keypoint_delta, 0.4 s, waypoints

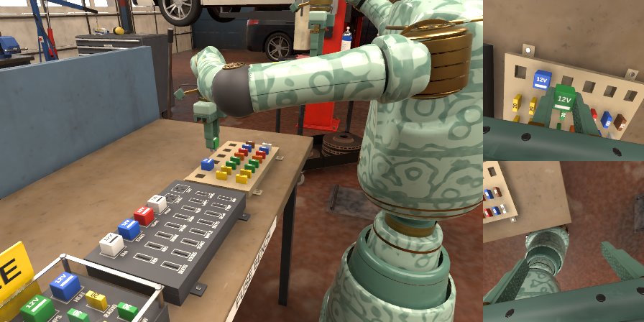R 239 127 1065, 0 100 0, 36 0 93, 110. L -85 335 830, 0 100 0, 36 0 93, 27. Base. Camera 427, 0 43 90, 100 1 0

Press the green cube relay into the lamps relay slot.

R500500500 L445479358492501475511501525 B500500500
